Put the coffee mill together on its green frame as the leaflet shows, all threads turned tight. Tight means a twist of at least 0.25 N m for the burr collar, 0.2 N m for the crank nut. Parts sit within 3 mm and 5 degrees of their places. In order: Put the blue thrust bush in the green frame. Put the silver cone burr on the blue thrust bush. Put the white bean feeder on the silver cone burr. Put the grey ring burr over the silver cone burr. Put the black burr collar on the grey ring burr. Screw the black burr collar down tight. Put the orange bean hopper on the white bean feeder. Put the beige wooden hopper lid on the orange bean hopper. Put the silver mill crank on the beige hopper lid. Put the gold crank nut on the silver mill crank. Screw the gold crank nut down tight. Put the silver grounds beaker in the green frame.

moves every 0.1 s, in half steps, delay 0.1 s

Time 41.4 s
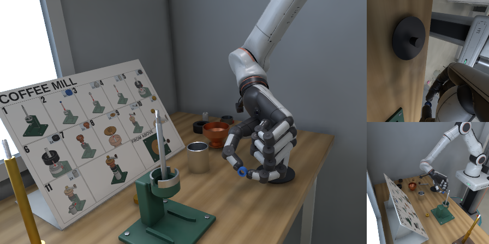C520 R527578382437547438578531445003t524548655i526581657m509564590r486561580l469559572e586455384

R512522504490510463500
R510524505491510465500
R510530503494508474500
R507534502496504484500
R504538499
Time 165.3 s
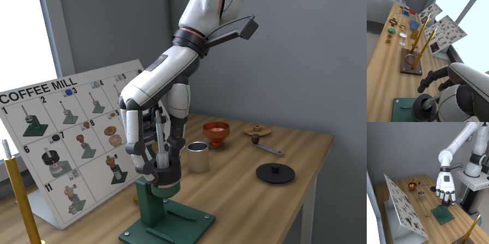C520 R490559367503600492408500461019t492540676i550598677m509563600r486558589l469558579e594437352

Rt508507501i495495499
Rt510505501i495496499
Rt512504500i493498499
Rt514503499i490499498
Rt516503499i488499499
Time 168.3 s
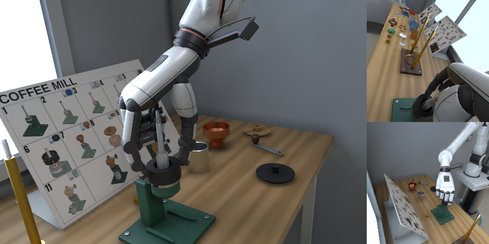C520 R489559367503600492408499461032t516531677i525606678m509562600r486558589l469558579e594437352

Rt502496500i500505500
Rt495498500i506503500
Rt484502500i516499500
Rt475508500i523493500
Rt476512500i522489500
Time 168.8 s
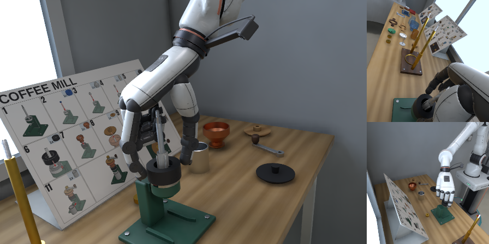C520 R490559367503600492408500461038t514527677i529611678m509563600r486558589l469558579e594437352

Rt487511500i512489500
Rt499511500i502490499
Rt506511500i495490499
Rt507511500i494491499
Rt508506500i495495499
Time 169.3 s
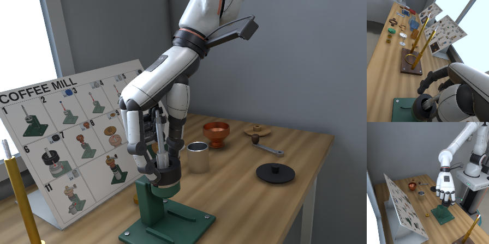C520 R490559367503600492408500461016t493541677i548595677m509563600r486558589l469558579e594437352

Rt510505500i494497499
Rt513503500i492498499
Rt515503500i490499499
Rt516504499i488499499
Rt517505499i487497499
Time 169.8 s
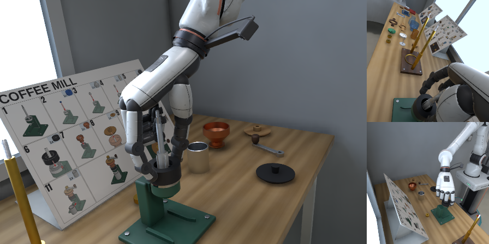C520 R490559367503600492408500461024t500536677i541600678m509562600r486558589l469558579e594437352

Rt516507498i488496498
Rt514509498i490494499
Rt511510498i494493499
Rt505498499i497503500
Rt502496499i499505500
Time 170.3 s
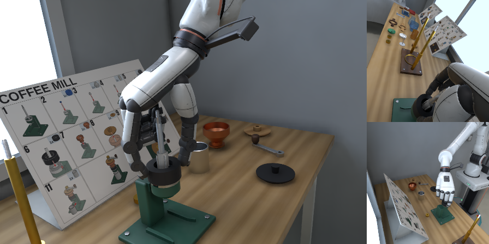C520 R490559367503600492408499461032t520531677i522607678m509562600r486558589l469558579e594437352

Rt498496500i503505500
Rt488499500i512501500
Rt478505500i521495500
Rt475511500i524490500
Rt483512500i516489500
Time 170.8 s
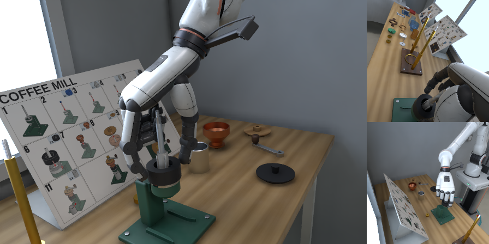C520 R490559367503600492408500461037t508528677i535610678m509563600r486558589l469558579e594437352

Rt494512500i505490500
Rt504512500i497490499
Rt507511500i494490499
Rt508507500i495494499
Rt509505500i495496499
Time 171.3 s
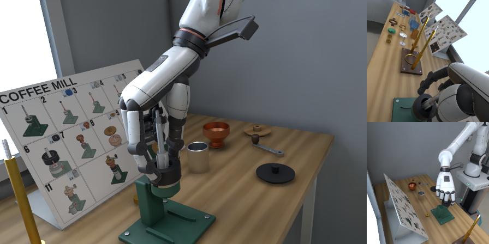C520 R490559367503600492408500461016t493541677i548595678m509563600r486558589l469558579e594437352

Rt511504500i493498499
Rt513503500i491499499
Rt516503499i489499498
Rt517504499i488498499
Rt517506499i488496499
